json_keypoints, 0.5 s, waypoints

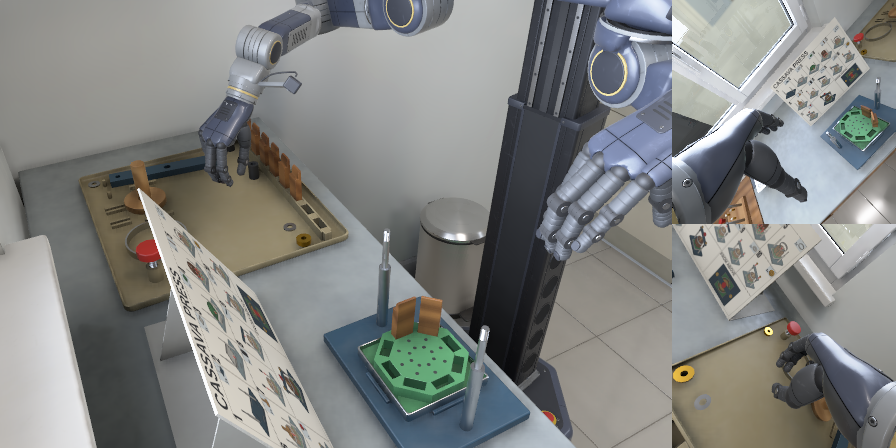R 452 -314 138, 0 0 -100, 98 22 0, 24, tips 14 27 124, 24 66 126, 7 66 125, -10 40 66, -21 39 60. L 446 369 393, 0 0 -100, -88 48 0, 96, tips 15 12 123, 21 -106 124, 4 -106 125, -13 -107 122, -28 -104 102. Base. Camera 934 549 725, -52 -62 -59, -76 65 -1
{"right": {"points": [451.5, -314.8, 258.3, 430.0, -319.2, 138.3, 473.1, -309.4, 138.4], "thumb": [14.4, 27.2, 124.1], "index": [23.6, 66.4, 125.5], "middle": [6.6, 66.4, 124.9], "ring": [-10.1, 39.8, 65.8], "little": [-21.4, 39.3, 59.9]}, "left": {"points": [446.2, 368.2, 513.2, 395.0, 396.6, 393.5, 496.8, 341.0, 393.0], "thumb": [15.0, 12.0, 123.1], "index": [21.1, -105.7, 124.2], "middle": [4.0, -106.2, 125.3], "ring": [-12.5, -106.9, 121.5], "little": [-28.1, -104.4, 102.2]}, "base": [0.0, 0.0, 0.000]}

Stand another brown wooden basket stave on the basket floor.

{"right": {"points": [451.3, -311.7, 259.2, 429.9, -316.3, 139.2, 473.0, -306.5, 139.3], "thumb": [14.5, 27.0, 124.2], "index": [23.6, 66.5, 125.5], "middle": [6.6, 66.4, 124.8], "ring": [-10.1, 39.6, 65.7], "little": [-21.0, 39.4, 59.2]}, "left": {"points": [446.2, 371.9, 512.0, 395.0, 400.1, 392.3, 496.8, 344.5, 391.8]}, "base": [7.8, 81.0, -0.216]}
